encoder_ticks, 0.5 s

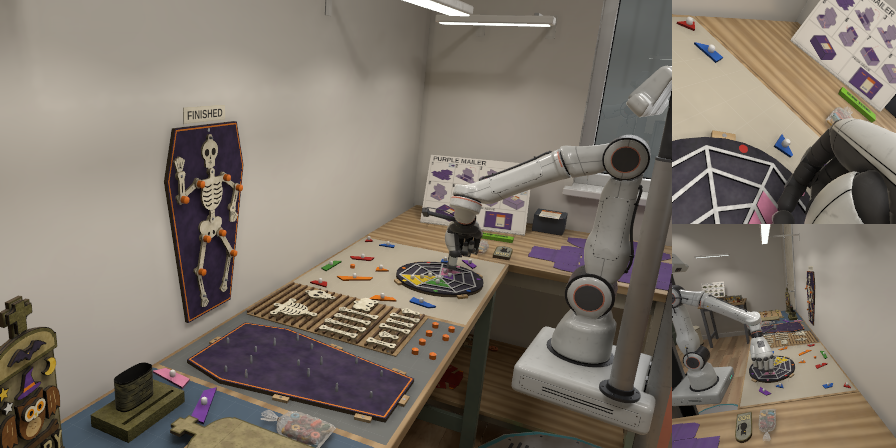R joints -5 -10 129 -62 68 80, 481 -88 23, 1 0 -100, 33 -94 0, 0, tips 25 56 154, 26 76 156, 9 63 93, -14 60 83, -31 57 75. Torso joints 306. Base. Camera -127 1536 641, 52 -81 -28, -83 -56 5
1995,1936,3519,1346,2820,2955,0,25,56,154,26,76,156,9,63,93,-14,60,83,-31,57,75,306,0,0,2048

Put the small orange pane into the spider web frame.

1971,1979,3432,1357,2829,2887,7,24,46,155,25,87,156,9,61,105,-14,59,91,-30,56,85,306,0,0,2048
